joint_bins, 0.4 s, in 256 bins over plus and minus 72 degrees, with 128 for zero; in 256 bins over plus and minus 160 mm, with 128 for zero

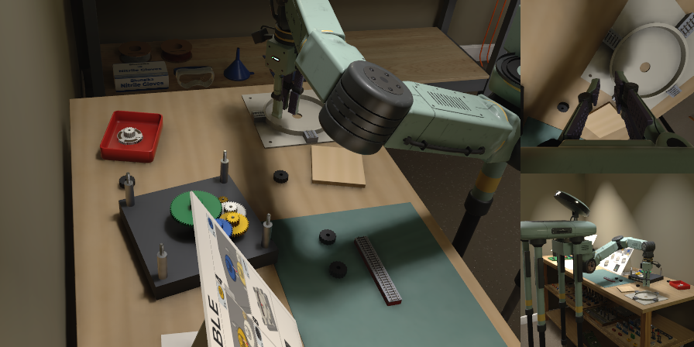R joints -20 109 80 116 69 91 -44, 537 -280 71, 0 0 -100, -81 -59 0, 24. Torso joints 579. Base. Camera 880 662 703, -24 -74 -63, -96 25 7

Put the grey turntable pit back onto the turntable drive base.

130 126 131 129 131 127 114 51 128 128 128 128
